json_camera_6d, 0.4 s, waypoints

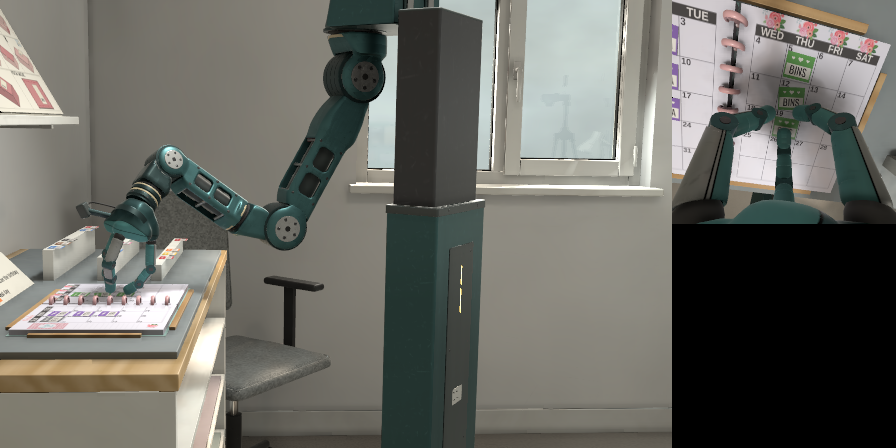R -405 111 1514, -28 96 9, 22 -2 97, 25, tips 0 -21 153, 18 10 152, -18 11 153. Base. Camera 1205, 2 -99 -12
{"arm": {"position": [-0.405, 0.111, 1.514], "rotation": [-0.934, -0.291, 0.206, 0.222, -0.024, 0.975], "gripper": 0.025, "thumb": [0.000, -0.021, 0.153], "index": [0.018, 0.010, 0.152], "middle": [-0.018, 0.011, 0.153]}, "base": [0.000, 0.000, 0.000]}

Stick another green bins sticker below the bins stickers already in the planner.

{"arm": {"position": [-0.409, 0.120, 1.516], "rotation": [-0.929, -0.302, 0.215, 0.231, -0.018, 0.973], "gripper": 0.026, "thumb": [0.000, -0.020, 0.153], "index": [0.018, 0.010, 0.152], "middle": [-0.019, 0.011, 0.153]}, "base": [0.000, 0.000, 0.000]}
